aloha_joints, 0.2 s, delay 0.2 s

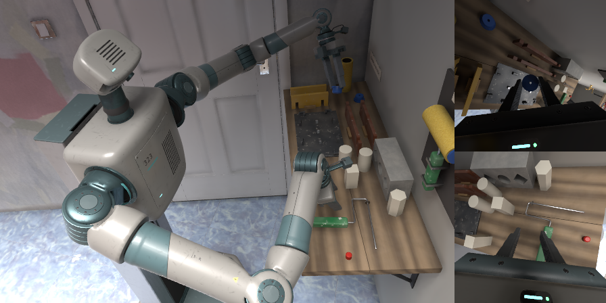R joints 66 6 -74 100 -125 84 71, 579 166 87, 24 37 -90, 29 -91 -29, 54. L joints 26 71 1 72 95 -99 38, 536 665 174, 30 -44 -85, 67 -54 51, 45. Torso joints 735. Base. Camera 616 -579 997, -33 66 -67, 94 30 -16
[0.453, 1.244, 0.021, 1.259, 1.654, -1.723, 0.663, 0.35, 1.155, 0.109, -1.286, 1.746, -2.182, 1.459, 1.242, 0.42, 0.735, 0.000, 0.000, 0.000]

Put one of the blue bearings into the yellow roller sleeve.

[0.743, 1.268, -0.203, 1.106, 1.312, -1.705, 0.456, 0.32, 1.246, 0.011, -1.358, 1.532, -2.095, 1.673, 1.241, 0.42, 0.735, 0.000, 0.000, 0.000]
